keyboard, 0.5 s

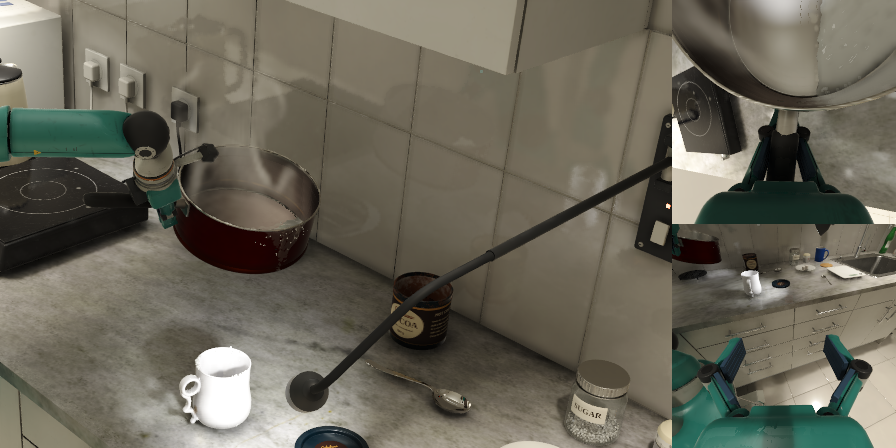R -450 854 977, 85 24 47, 48 -2 -88, 96. L -216 838 1641, 8 85 52, 51 41 -75, 4. Camera 1029, 4 45 89, 100 -8 0

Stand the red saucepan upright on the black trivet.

L> d20 f18 w37 k5 q16 l4 x4
